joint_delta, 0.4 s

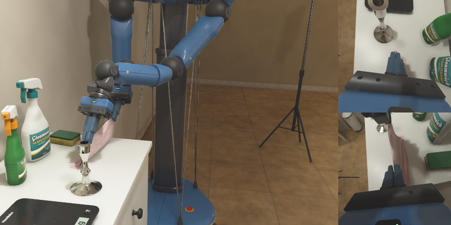R joints -19 -7 130 -17 -78 -159, 507 -138 906, 74 -5 -67, -8 -100 -1, 6. L joints -35 48 54 -15 -69 -154, 711 -155 906, 58 -10 -81, -17 -99 0, 2. Torso joints 614. Camera 1662 211 1317, -94 -12 -31, -13 99 4

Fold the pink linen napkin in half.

R421504407437557592494 L538445517517546471498
